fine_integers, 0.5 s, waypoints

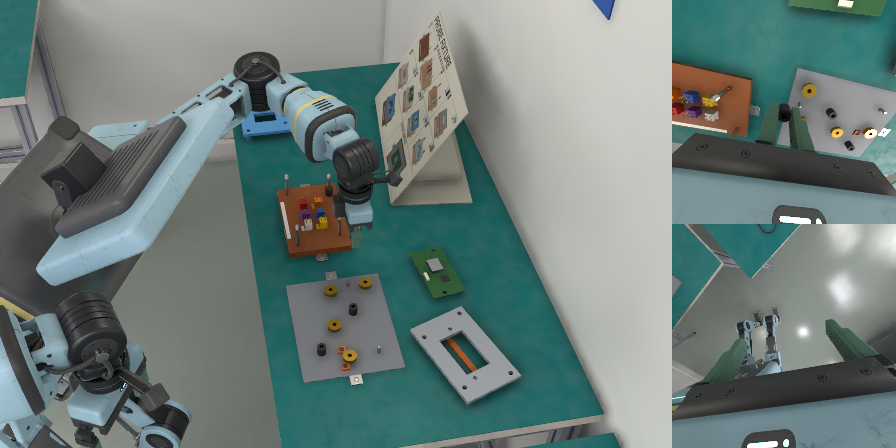R 328 -281 347, 0 0 -100, 0 -100 0, 110. L 468 390 105, 1 0 -100, 46 -89 1, 16. Base. Camera 785 -789 1337, -21 68 -70, 96 29 0
32832,-28086,34685,-31406,-4,-4,11000,46786,38993,10536,30466,7450,103,1613,0,0,0

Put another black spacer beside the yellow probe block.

32832,-28079,34695,-31434,-4,-17,11000,41377,46925,11575,30517,7675,75,0,-1,4,0
